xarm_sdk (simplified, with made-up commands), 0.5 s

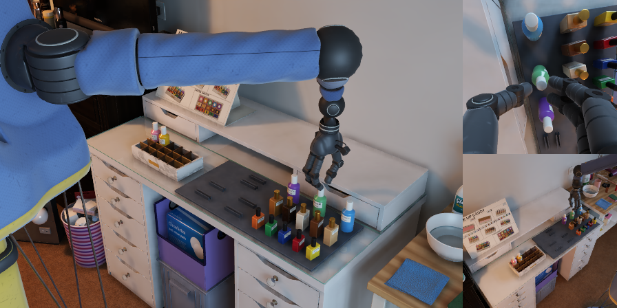R 754 -548 148, -3 1 -100, -92 38 3, 24, tips 0 -24 177, 15 23 178, -15 23 178. Base. Camera -639 -1132 1136, 71 48 -51, 55 -83 -1
arm.set_servo_cartesian([753.8, -548.3, 148.4, 178.0, 0.0, -112.4])
arm.set_gripper_position(135)
arm.move_thumb(0.0, -24.1, 176.9)
arm.move_index(15.2, 22.7, 178.3)
arm.move_middle(-15.2, 22.5, 178.0)
base.move(0.0, 0.0, 0.0)

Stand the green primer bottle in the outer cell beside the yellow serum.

arm.set_servo_cartesian([754.3, -548.3, 116.9, 178.0, 0.0, -112.3])
arm.move_thumb(0.0, -24.6, 176.8)
arm.move_index(15.2, 23.1, 178.1)
arm.move_middle(-15.2, 22.4, 178.1)
